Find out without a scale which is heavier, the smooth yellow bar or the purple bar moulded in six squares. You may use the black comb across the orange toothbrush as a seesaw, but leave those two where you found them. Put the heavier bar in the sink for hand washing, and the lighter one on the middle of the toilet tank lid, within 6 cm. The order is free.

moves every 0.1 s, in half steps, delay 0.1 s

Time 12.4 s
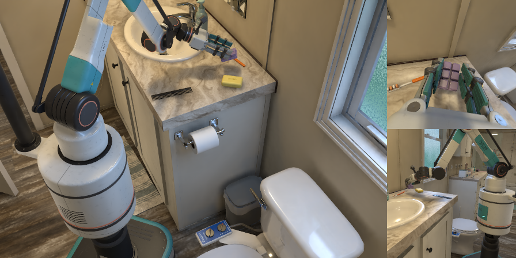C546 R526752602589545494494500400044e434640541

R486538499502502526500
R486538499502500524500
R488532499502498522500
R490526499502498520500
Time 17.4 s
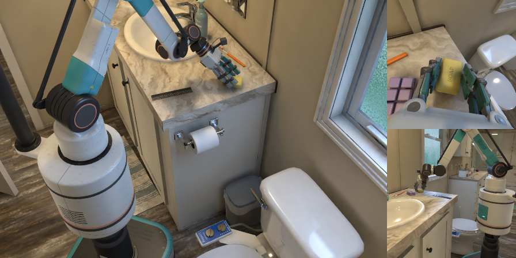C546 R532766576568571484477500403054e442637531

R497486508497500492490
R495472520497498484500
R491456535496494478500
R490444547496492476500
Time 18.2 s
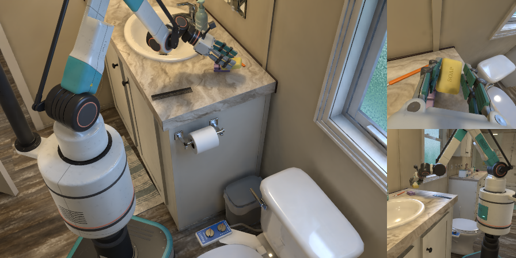C546 R529749592586549487485500401054e434636536

R492462550498488478500
R493480534497492482500
R495500520499494488500
R497506508500496494500
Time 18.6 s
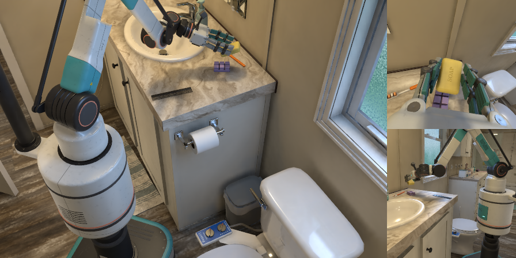C546 R528744602593535493493499400054e432639540

hold
hold
hold
R500510498
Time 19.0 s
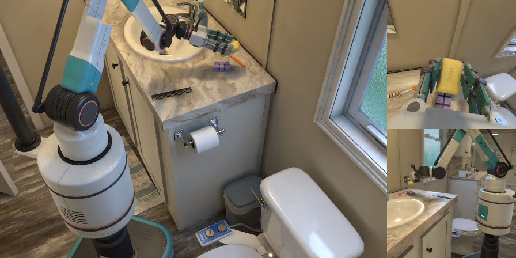C546 R527744602594534495494500400054e433639541

R500520498
R500514500
hold
hold
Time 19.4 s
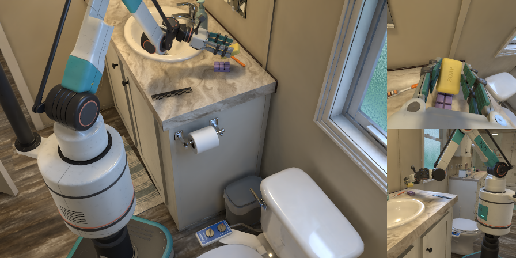C546 R528748603594534495494500400054e434641543

R498496496
hold
hold
R498484498
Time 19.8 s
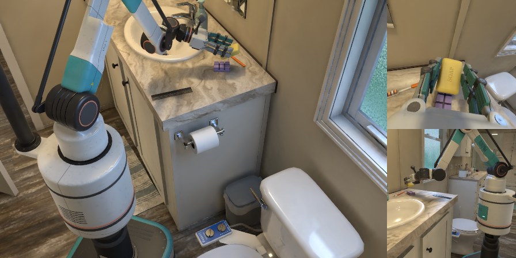C546 R528748602594534495494500400054e434641543

R498474498
R498480498
hold
R500496500
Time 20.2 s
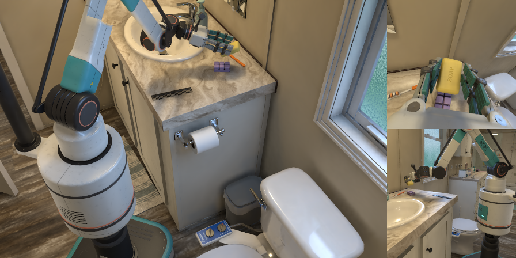C546 R527745602594534495494500400054e433639541

hold
R498498498
R498510498
R498518498
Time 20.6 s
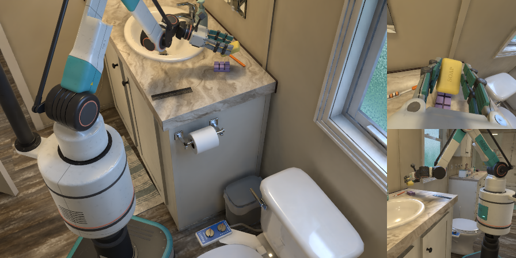C546 R527746602594534495494500400054e433640542

R500514498
hold
hold
hold
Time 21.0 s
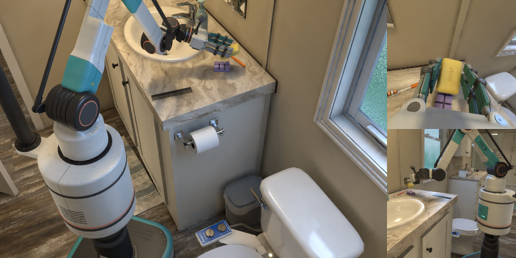C546 R528748602594534495494500400054e434641543

R498484498
R498474500
R498478498
hold
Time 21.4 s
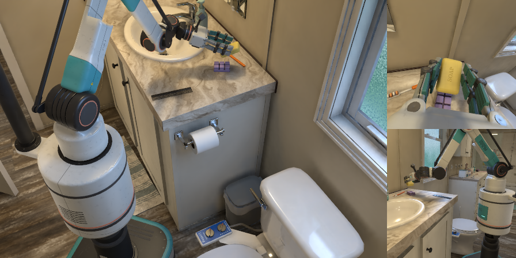C546 R527745602594534494494500400054e433640542

hold
hold
R500510498
R498520498
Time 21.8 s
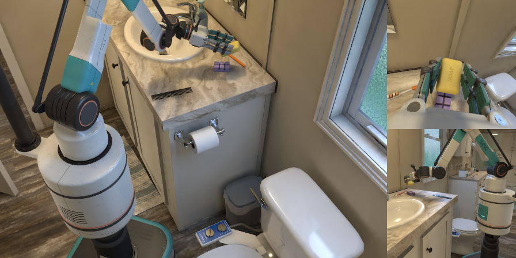C546 R528746602594534495494500400054e433640542

R500514500
hold
hold
hold
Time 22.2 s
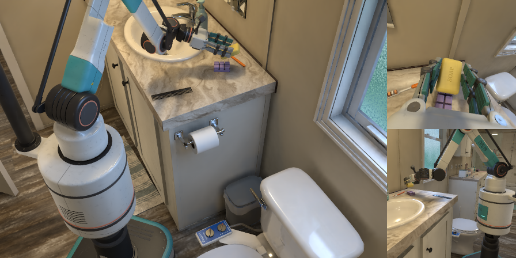C546 R528748602594534494494500400054e434641543

R483494509498498506500
R466492524493498514500
R445490540489494517500
R430490553489488519500
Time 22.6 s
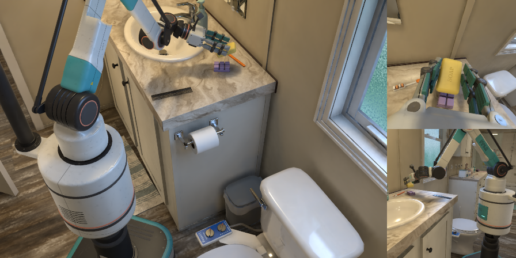C546 R521747608591542495497494400054e430639542

R419492560489486519500
R415496564489484519500
R415500566489482519500
R415504566489482519500
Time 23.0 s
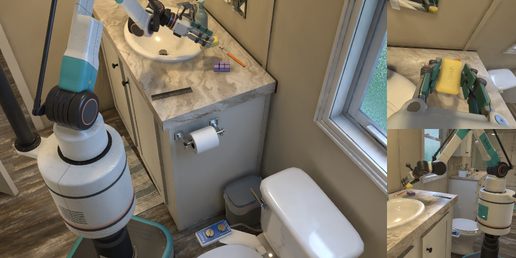C546 R502747622584554500510485402054e421636542

R415510566487482519500
R415516566487480519500
R417522564487480519500
R419530562487480519500
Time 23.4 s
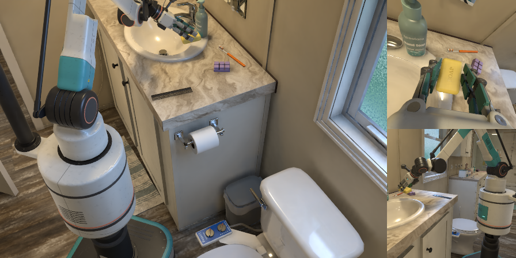C546 R486750635576565505524478405054e416636544

R423540560489480517500
R425550559489480517500
R432562553487482517500
R440572546489484515500
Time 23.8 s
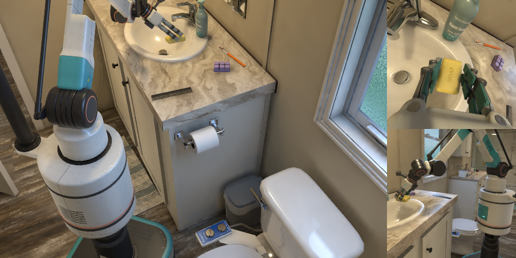C546 R467762650565575508542472414054e411644554

R453584537491486513500
R462590527491488511500
R475584518493492508500
R487574509498496506500
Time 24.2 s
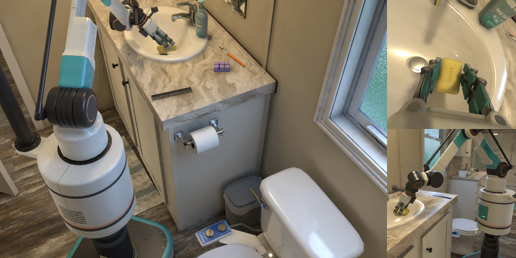C546 R458782657559581508552470420054e410657564

R494556502500498504500
R498536498
R500516498
hold
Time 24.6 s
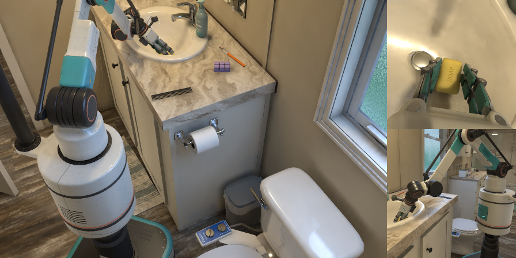C546 R457791657557581509553471420054e410663568

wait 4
R502496498
hold
hold
hold
R502498496
R502502496
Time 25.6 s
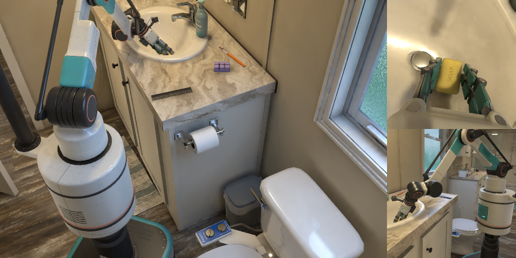C546 R457791657557582508553471420054e410663568

R502506498
R502508500
R502508498
R502506498
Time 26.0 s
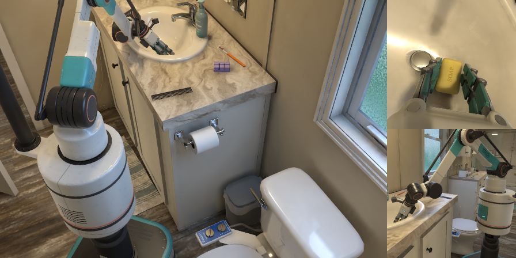C546 R458794657557581508553471420054e410665569

R500502498
R500496498
hold
hold
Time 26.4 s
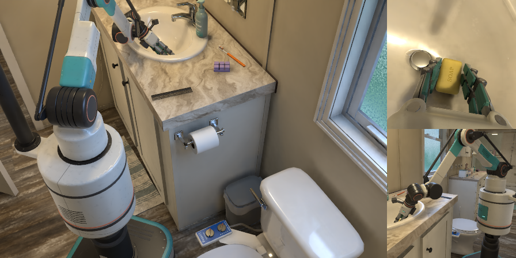C546 R458794657557582508553471420054e410665569

hold
hold
hold
R502496498500500500514
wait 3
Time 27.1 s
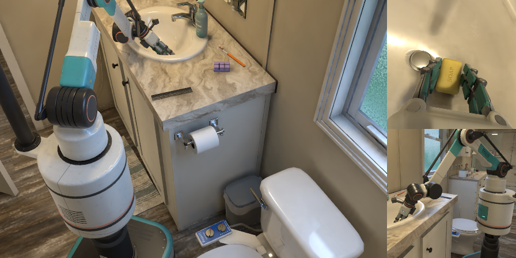C546 R458794657557582508553471420067e410665569

R500498498
hold
hold
R502476506
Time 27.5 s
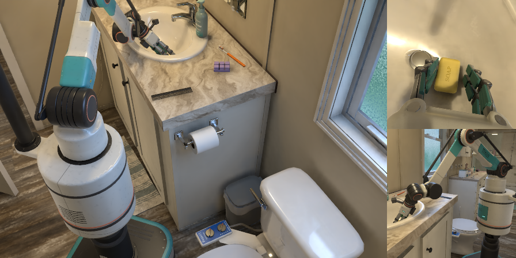C546 R458794657557582508553471420068e410665569

R503452516
R505438537
R508430551
R506428531
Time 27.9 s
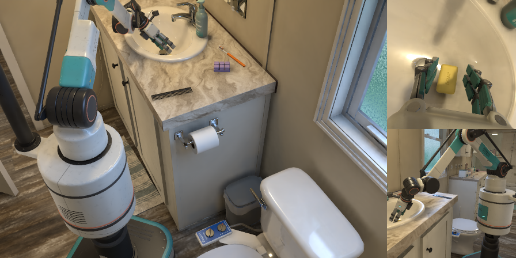C546 R458782665557582508553471420068e410661567

R502430494
R497450458
R497472438
R512474443502504498500
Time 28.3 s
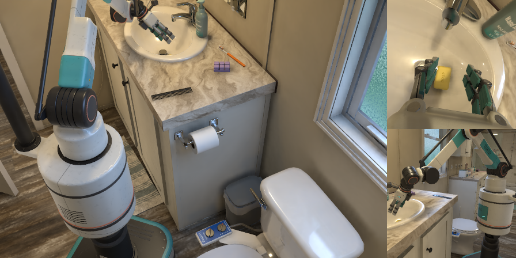C546 R458771659557582508553471420068e409651560

R533464456506508498500
R556462452508514499500
R569464441510518497500
R575468433512520495500
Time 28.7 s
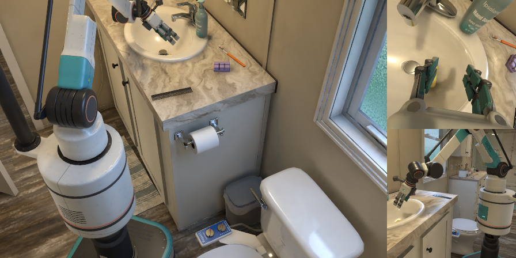C546 R469764648559580508545475414068e413643552

R575472431512520495500
R575476433512520495500
R577478434510522495500
R577478432510522495500
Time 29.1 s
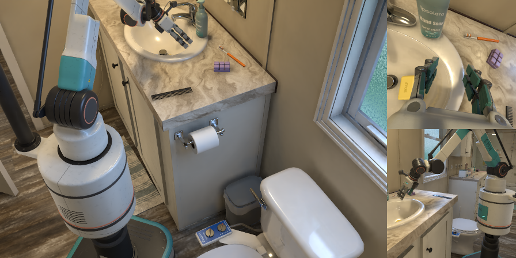C546 R486759633563577505530482406068e419637545

R577480432510522495500
R577484432510522495500
R577486432511522493500
R575488431513520493500
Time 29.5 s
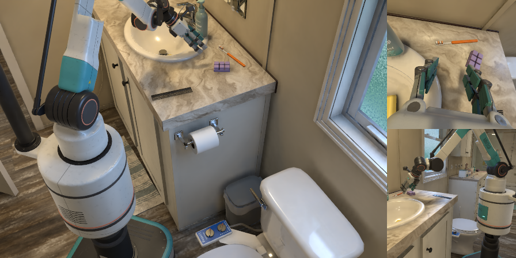C546 R503756619566575501513490401068e425634538

R575492431513520493500
R567496439511520493500
R556502450509518493500
R539510465506512494500
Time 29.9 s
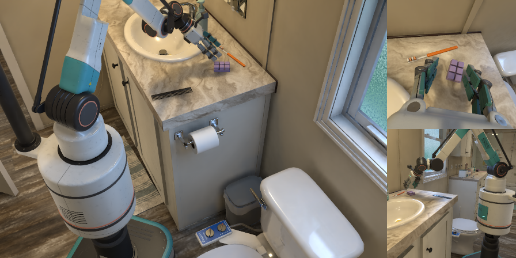C546 R518756605570572498498498400068e431634534

R522512478504506496500
R509506489
hold
R498498500
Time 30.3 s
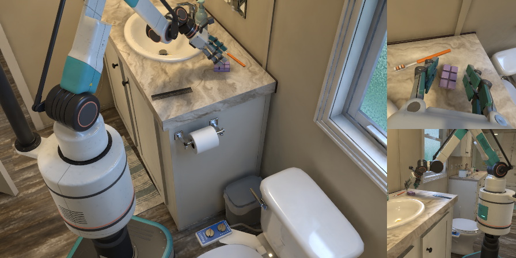C546 R521758603571570497496500400068e433635535

R498498500
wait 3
R496498500
hold
hold
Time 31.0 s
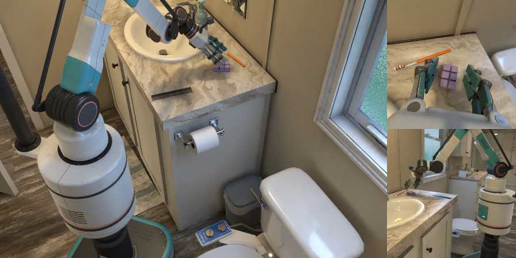C546 R521758603571570497496500400068e433635535

hold
R502512496500502500497
R504526494500502500497
R506530496
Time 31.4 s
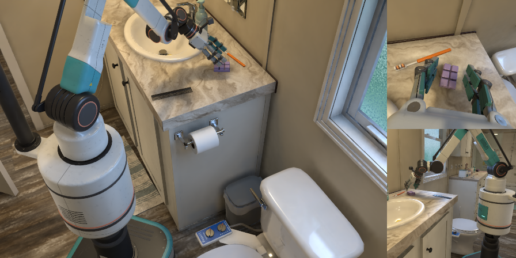C546 R521759603571570497495500400068e434636536

R504526496
R502520496
R500512496
R500504498
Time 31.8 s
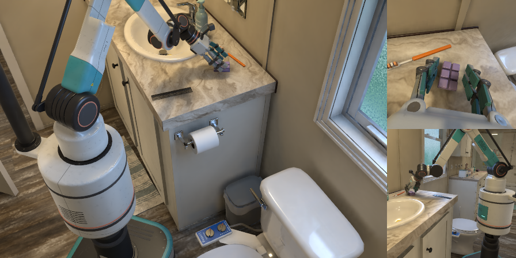C546 R522766602571570496495500400065e436639539

hold
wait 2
R498498498500500500475
hold
hold
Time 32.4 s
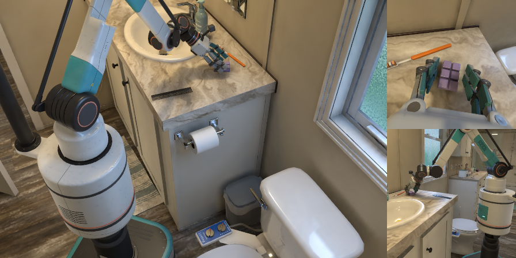C546 R522767602571570496495500400065e437640540

hold
hold
hold
R500484496
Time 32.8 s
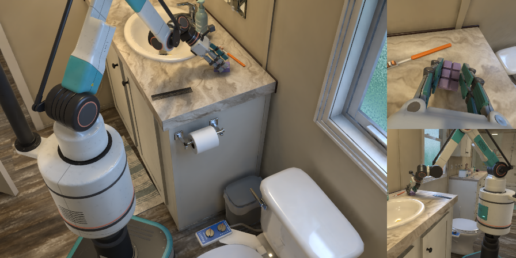C546 R522767602571570496495500400047e437640540

R503464490500502500500
R512450471500506500490
R526446446500508500500
R538458423500512500500
